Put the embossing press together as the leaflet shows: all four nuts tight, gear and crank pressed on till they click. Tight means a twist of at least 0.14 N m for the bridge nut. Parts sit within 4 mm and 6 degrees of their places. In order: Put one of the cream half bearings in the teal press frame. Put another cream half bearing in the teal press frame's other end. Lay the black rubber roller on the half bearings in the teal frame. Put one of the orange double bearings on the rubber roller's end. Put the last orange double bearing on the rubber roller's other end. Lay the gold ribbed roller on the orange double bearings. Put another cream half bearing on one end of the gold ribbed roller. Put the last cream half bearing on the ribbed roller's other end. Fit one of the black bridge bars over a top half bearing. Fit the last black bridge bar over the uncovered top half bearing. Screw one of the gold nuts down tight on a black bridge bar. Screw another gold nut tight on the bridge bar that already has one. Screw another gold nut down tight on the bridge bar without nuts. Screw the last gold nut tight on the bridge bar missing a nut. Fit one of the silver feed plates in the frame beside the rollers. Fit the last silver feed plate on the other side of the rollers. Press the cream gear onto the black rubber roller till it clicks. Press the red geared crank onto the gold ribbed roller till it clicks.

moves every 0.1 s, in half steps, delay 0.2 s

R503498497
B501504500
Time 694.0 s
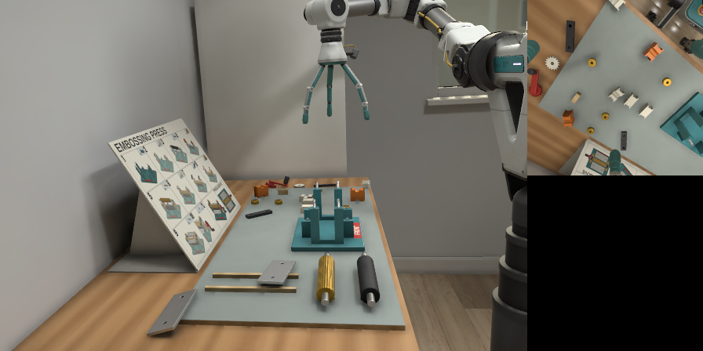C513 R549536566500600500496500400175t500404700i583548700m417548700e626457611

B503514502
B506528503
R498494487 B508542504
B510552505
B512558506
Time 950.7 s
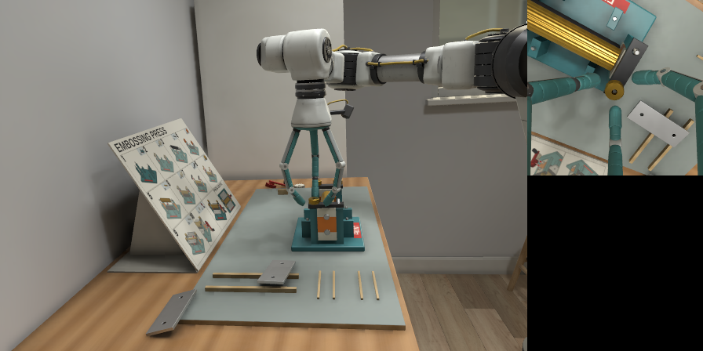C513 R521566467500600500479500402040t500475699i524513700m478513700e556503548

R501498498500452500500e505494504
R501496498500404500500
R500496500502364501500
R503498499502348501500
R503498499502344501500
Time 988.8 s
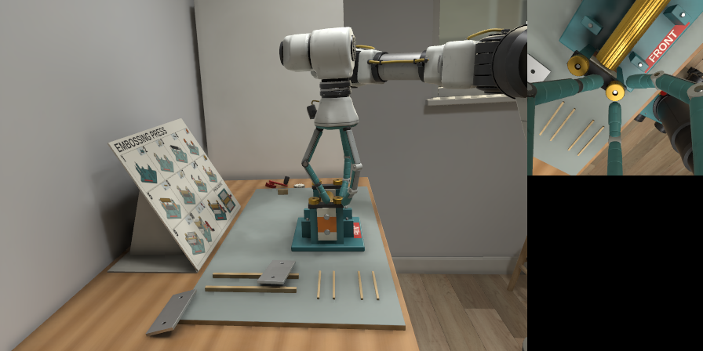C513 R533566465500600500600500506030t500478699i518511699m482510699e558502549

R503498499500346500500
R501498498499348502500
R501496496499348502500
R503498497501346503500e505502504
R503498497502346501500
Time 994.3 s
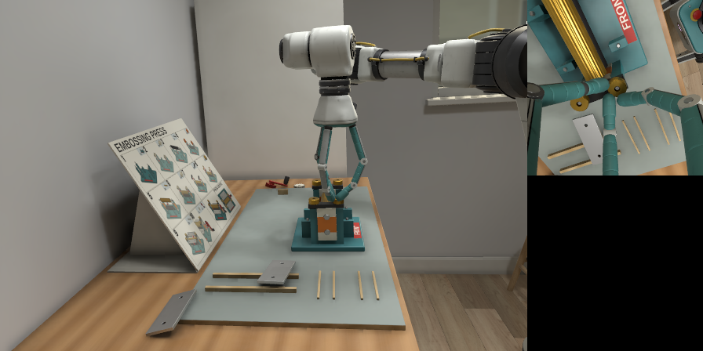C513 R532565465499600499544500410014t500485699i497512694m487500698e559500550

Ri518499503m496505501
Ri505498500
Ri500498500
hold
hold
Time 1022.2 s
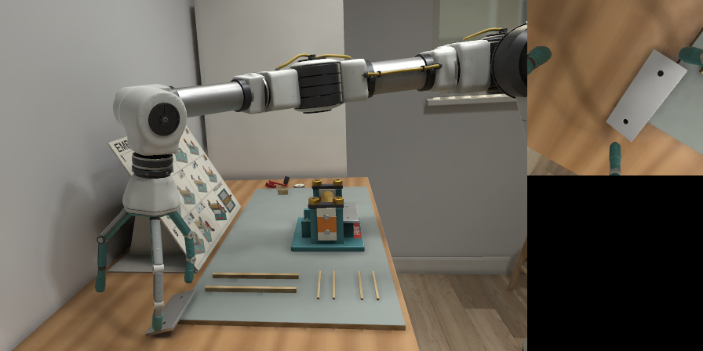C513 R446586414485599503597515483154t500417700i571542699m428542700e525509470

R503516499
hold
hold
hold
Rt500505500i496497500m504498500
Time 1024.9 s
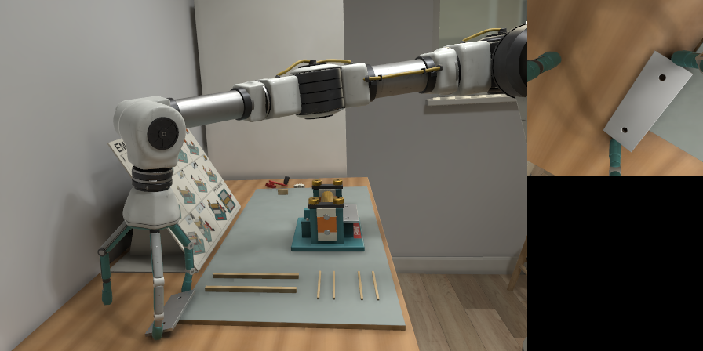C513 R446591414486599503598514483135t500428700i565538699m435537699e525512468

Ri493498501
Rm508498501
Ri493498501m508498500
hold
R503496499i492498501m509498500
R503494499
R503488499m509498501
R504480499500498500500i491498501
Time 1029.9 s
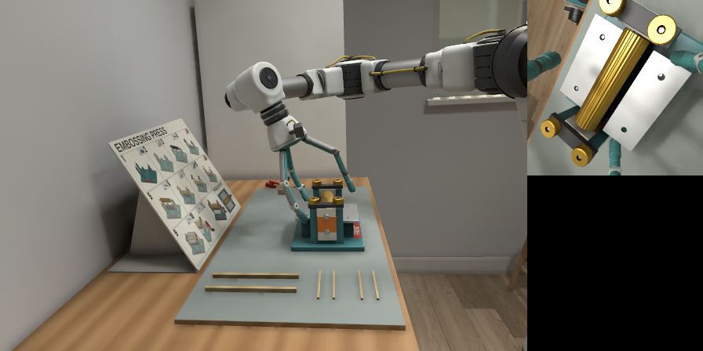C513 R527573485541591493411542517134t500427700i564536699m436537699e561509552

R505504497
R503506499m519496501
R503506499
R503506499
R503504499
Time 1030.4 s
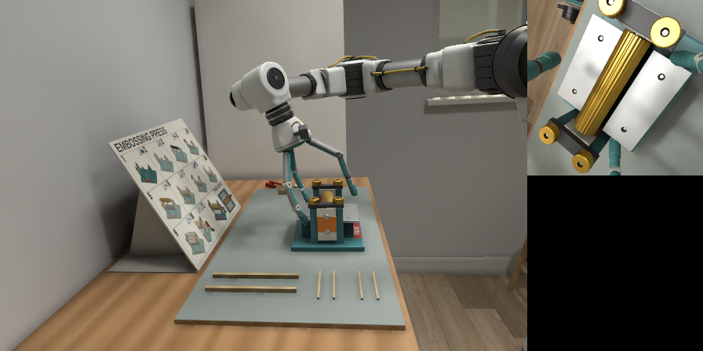C513 R528575485538592493410539518134t500427700i564536699m436536699e563509553

hold
R503502497i481497501
Rm520496501
hold
Ri481498501
hold
Rt500497500i484499502m518498502
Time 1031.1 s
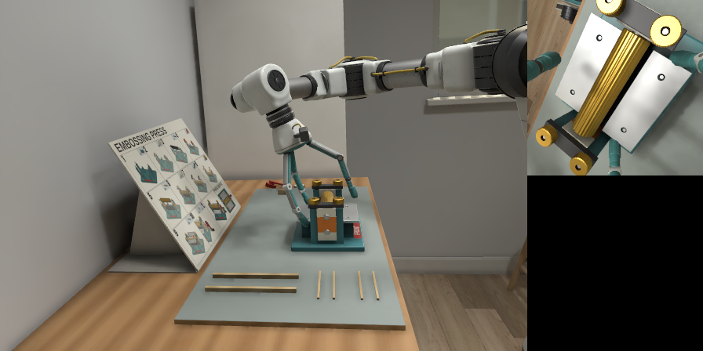C513 R528576485538592493409538518134t500427700i564536699m436536699e563510553

Rt500491500i489503503m512501503
R503498497t500490500i492505503m509503504
Ri494505503m508504503
Ri495504502m507503502
Ri497502501m505502501
Ri498501500m503501501
R503498499i499501499m502501500
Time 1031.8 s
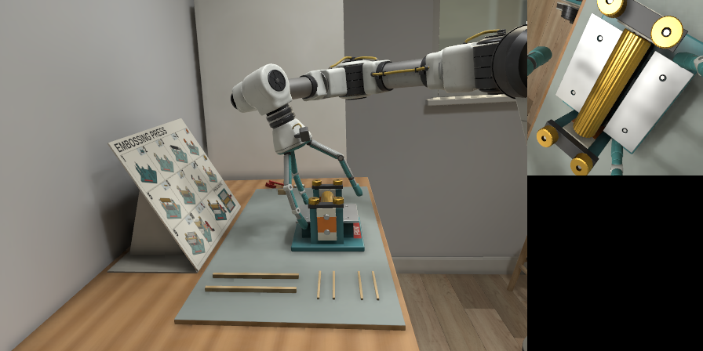C513 R528576485538592493409538518145t500417700i564542702m436541702e563510553

R505498497i501500499m501501499
Ri502500499m499501499
R505496497i503500499m498500499
Ri504499499m497500499
R505496497i505499499m495499499
Rm495500499
hold
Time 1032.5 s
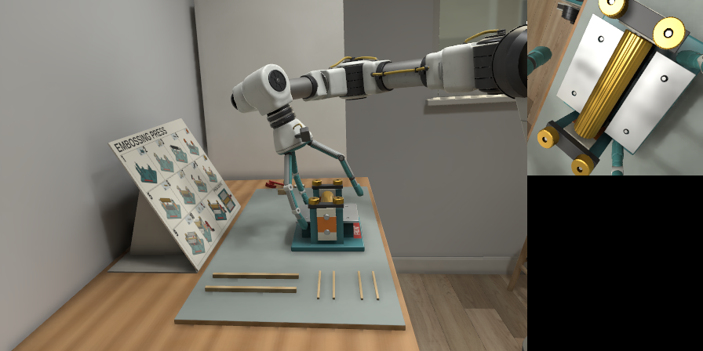C513 R528576485538592493409539518149t500417700i568542700m434542701e563510553

hold
R501492498m499500500
R498482499
R496464501
R492444504502502501500
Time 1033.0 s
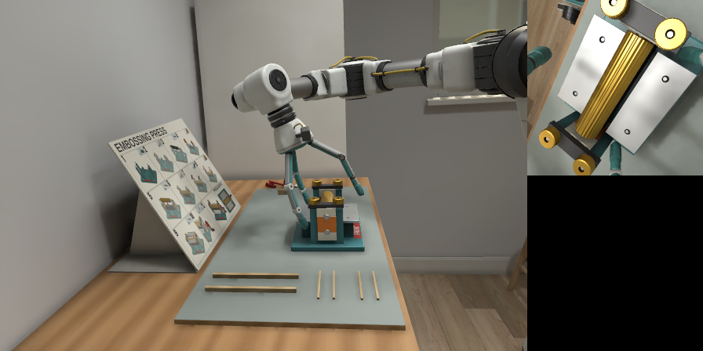C513 R529575485538592493410539518153t500417700i571541700m429542700e563510553

R491426516504510501500
R491416535508522502500t500502500i498499500m502499500e518464514
R495424566514540502500t500508500i493496500m506496500e539464528
R499440594520556504500t500511500i490494500m509494500e562470541
R502470623526572504500t500511500i490494500m509494500e581482549
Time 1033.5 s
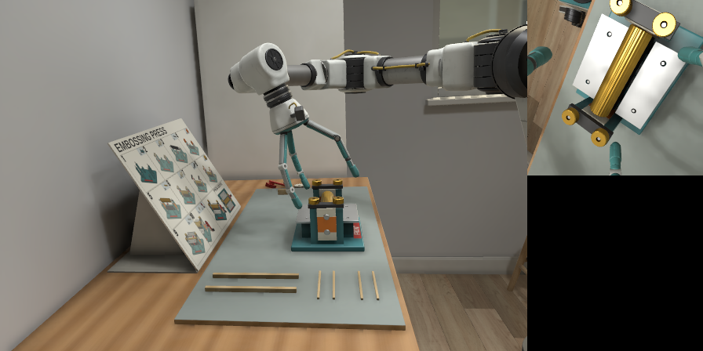C513 R527564488537593493411537525151t500418700i570541700m429541700e564506554

R505496640530582505500t500511500i490494500m510494500
R505516651532590506500t500511500i490494500m510494500
R507526654532592506500t500511500i490494500m510494500
R506532656532594506500t500511500i490494500m510494500
R506534656530594505500t500511500i490494500m510494500
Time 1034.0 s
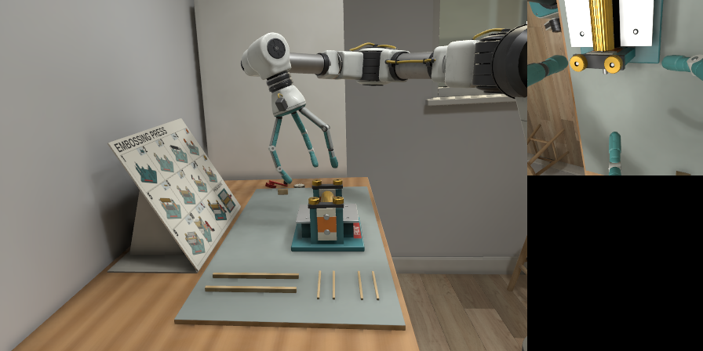C513 R526560513529595492435526572113t500437700i554531700m445532700e579502563

R506534656530594505500t500511500i490494500m510494500
R507536654529592507500t500512500i490494500m510494500
R507536654529592507500t500512500i489494500m510494500
R507536654527594509500t500512500i489494500m511494500
R507536654527594509500t500512500i489494500m511494500
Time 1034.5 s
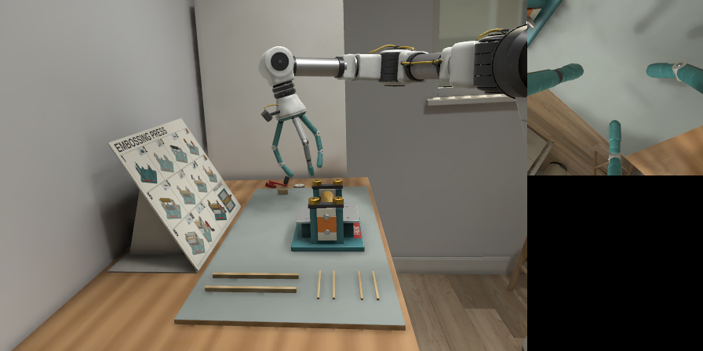C513 R526568545522598495493507599077t500456700i538522700m460522700e596504569

R507538654526594511500t500501500i499499500m502499500
R505538653524594510500t500506499i493496499m507496499
R506540649524592510500t500503500i498499500m503499500
R505542638522584511500t500505500i496498500m505498500
R505542620520574511500t500503499i496498499m504498499
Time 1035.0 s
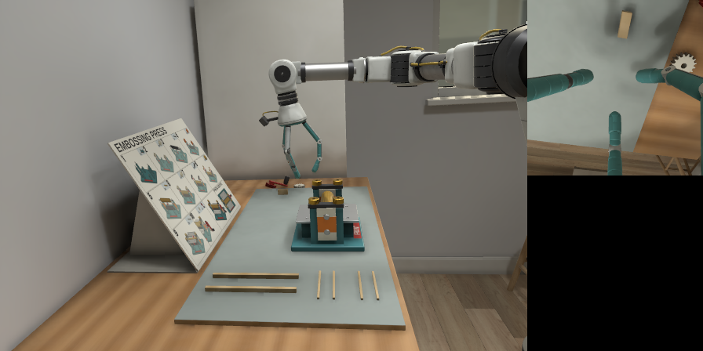C513 R526576576514599499555493583051t500468699i527515699m472516699e605505572

R504536590516556507500t500506498i492495498m508495498
R504528560511538506500t500501500i500500501m500499500
R503516530t500498501i503502501
R502506513503510503500m496502501
hold
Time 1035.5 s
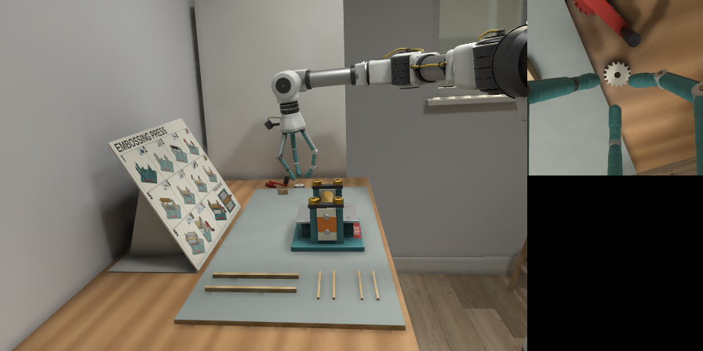C513 R526584597510599504585489551039t500473699i522513699m478513699e606506572

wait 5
R501496496
hold
hold
R501500496
R499506497
R499516497
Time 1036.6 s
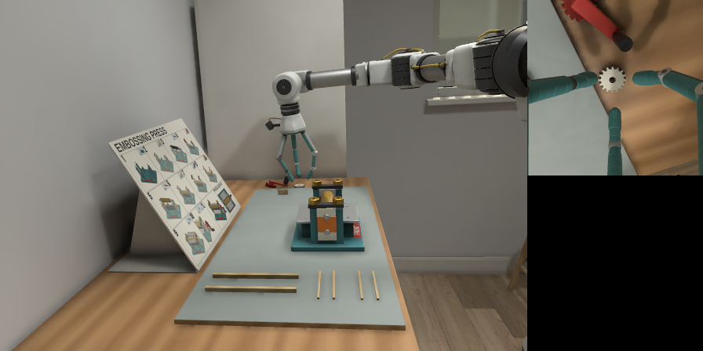C513 R526585598509599505587489549045t500471699i525515699m475514699e606506572

R497522497501500498500
R499526497
R499526497
R501522496
R501516496
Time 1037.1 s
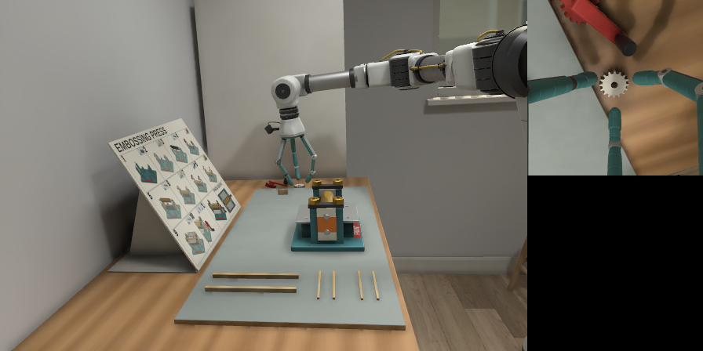C513 R525589598510599505587489549045t500471699i525515699m475514699e605507571

R503508497
hold
hold
Rt500501500i498499500m502499500
Rt500507500i493496500m507496500
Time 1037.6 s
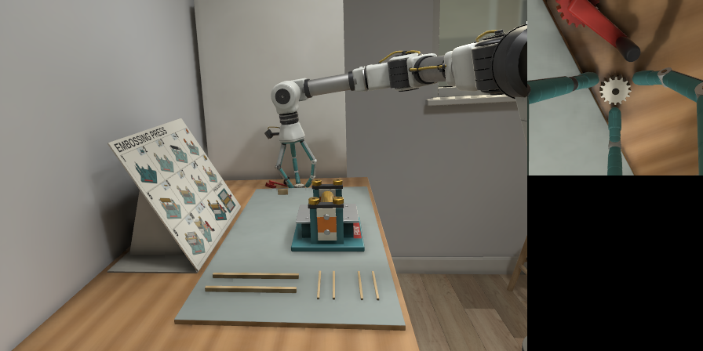C513 R525592598510599505587489549044t500473699i525515699m475514699e604507571

R501498496500498500500t500502500i496498499m504498499
Rt500512497i485491495m515492495
Rt500522493i472484489m527485489
Rt500529489i465480484m535480484
hold
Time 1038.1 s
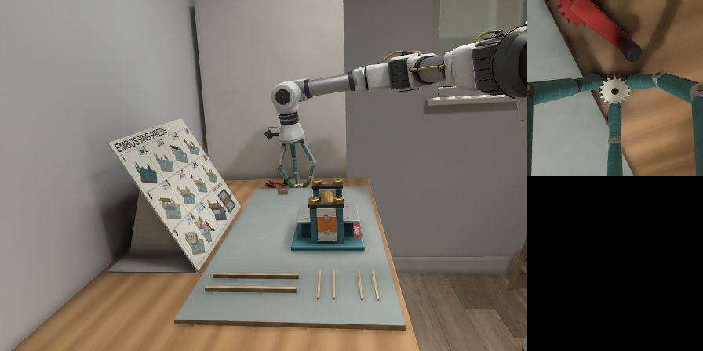C513 R525592598510599505586489549028t500479698i518510698m483510697e604507571

Rt500526490
Rt500525491m532480485
Ri466481484
hold
hold
hold
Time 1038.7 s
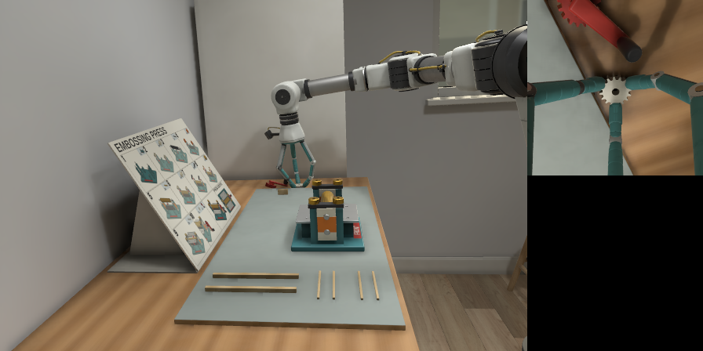C513 R525592598510599505586489549025t500482697i517510698m484510697e604507571

R503492497
R502482492496498499500
R505470485492496499500
R507458465477488501500
R511452440462480500500
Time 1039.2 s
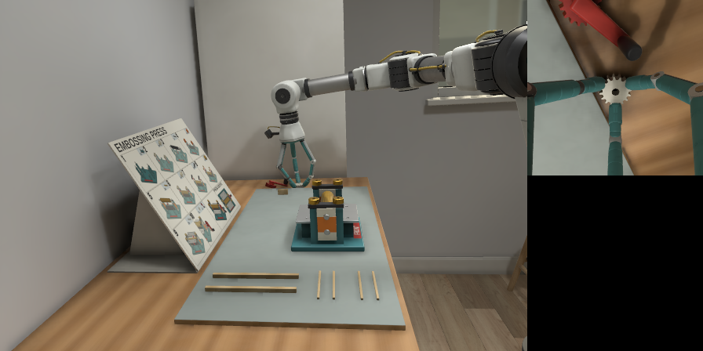C513 R525591598510599504586489550025t500482697i516510698m484510697e604507571

R516456411442468504500
R519464389428460508500
R522476375417456517500
R524482367412456524500
R526488363411460534500
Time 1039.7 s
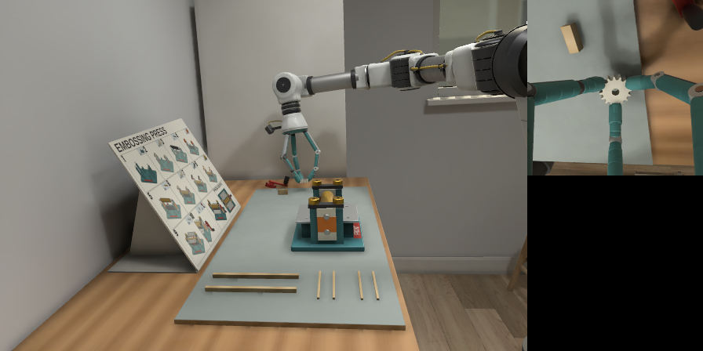C513 R527584581510596474575510565025t500482697i516510697m484510697e606507572

R527492359412464543500
R528494358414472552500
R528496356416478559500
R530500356418488564500
R529502358421496567500
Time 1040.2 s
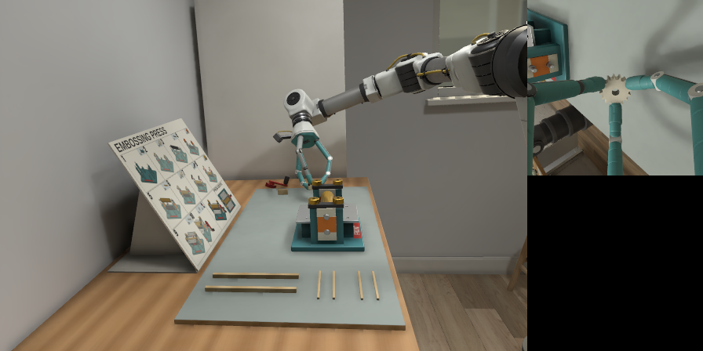C513 R532580550503567426547564560025t500482697i516510697m484510697e611509572

R527508372431502562500
R523516392445506553500
R517524421462508540500
R511528447475506525500
R507524471
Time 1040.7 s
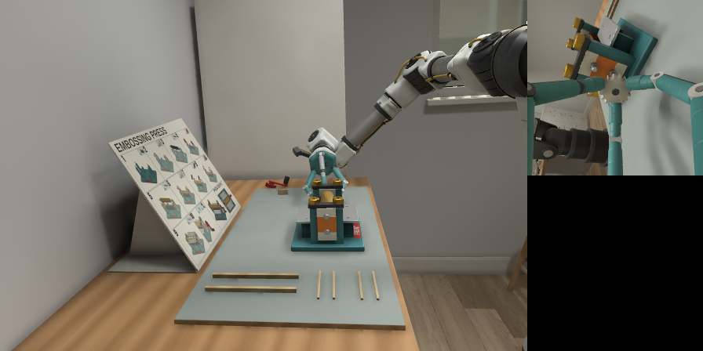C513 R535579523487523404511597522025t500482697i516510697m484510697e618509573

R504518487494502506500
hold
hold
hold
hold
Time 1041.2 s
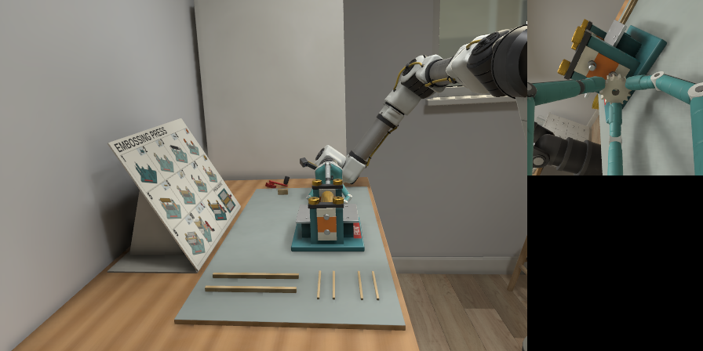C513 R536582519483514402503599513025t500482697i516510697m484510697e616512572

R501498490499500496500
R499498483499500491500
R497498472499502485500
R496500467497502482500
R497500465497502482500
R497500470496502486500
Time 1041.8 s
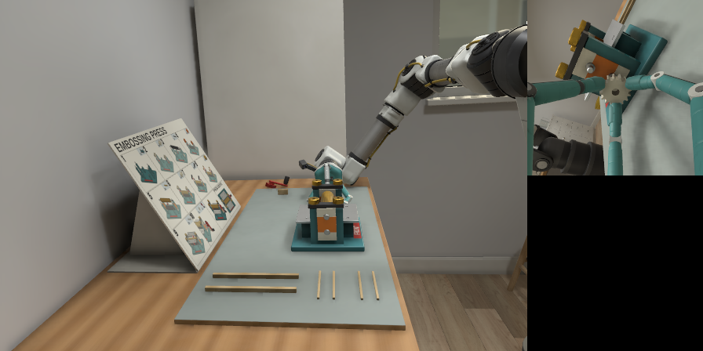C513 R536583516483514402508599513025t500482697i516510697m484510697e616512572

R498498474t500524492i466481484m533480484
R499498479
R499496479
R498496480
R499496479
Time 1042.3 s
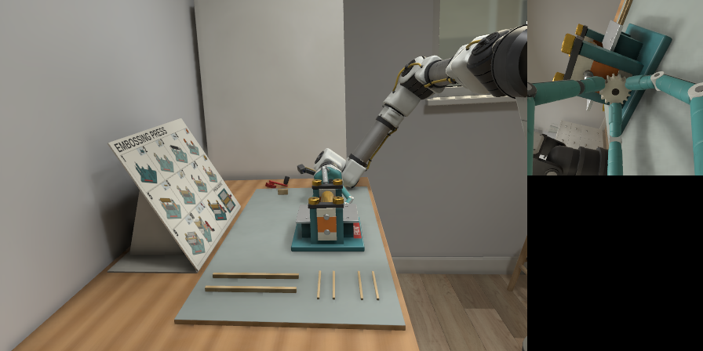C513 R535583511483513402515598511025t500481697i516510697m484510697e615512572

R499498479
R499498479
R498496480
R498496480
R499496483
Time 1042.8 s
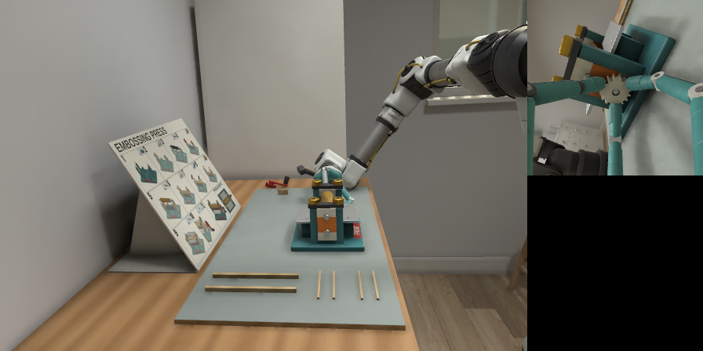C513 R534583509483513402515598510025t500482697i516510698m484510697e615512572

hold
hold
R501496485
R501496490
R503496497
R503496503
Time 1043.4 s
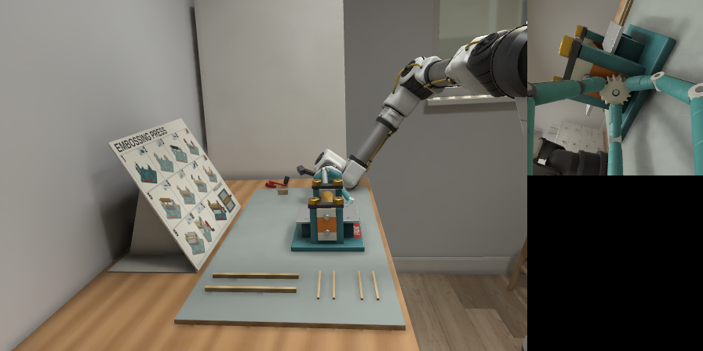C513 R534583509483513402516598510025t500482697i516511697m484510697e615512572

R504496506
R504496508
hold
hold
Rt500524491i472481487m529483487
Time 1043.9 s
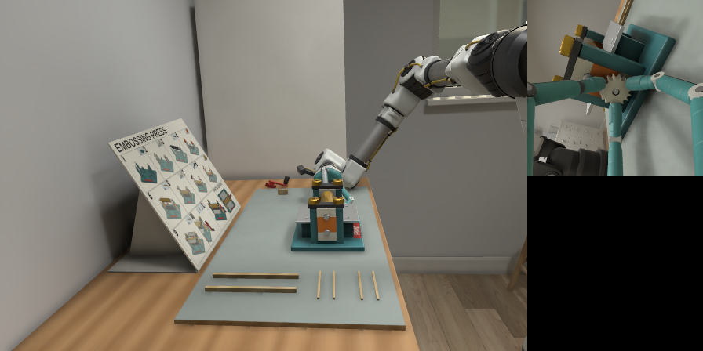C513 R534583509483513402516598510024t500482697i515510697m484510697e615512572

hold
hold
R501498492t500524491i470482485m529481485
R501498485
R499498483t500513496i478488490m520486490
